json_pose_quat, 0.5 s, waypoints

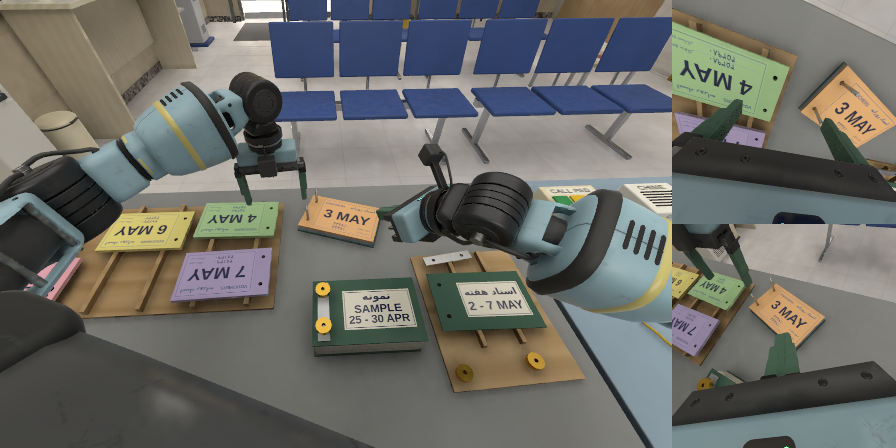R 561 48 134, 44 62 -65, 83 -56 2, 0. L 583 289 93, -7 -5 -100, 44 -90 1, 110. Base. Head 18 48. Camera 190 24 506, 64 20 -74, 31 -95 0
{"right": {"position": [0.561, 0.048, 0.134], "rotation": [0.190, -0.801, -0.427, -0.374], "gripper": 0.000}, "left": {"position": [0.583, 0.289, 0.093], "rotation": [0.014, 0.973, 0.227, -0.040], "gripper": 0.110}, "base": [0.000, 0.000, 0.000], "head": [0.311, 0.839]}

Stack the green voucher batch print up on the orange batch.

{"left": {"position": [0.564, 0.332, 0.092], "rotation": [0.031, 0.837, 0.545, -0.030]}}
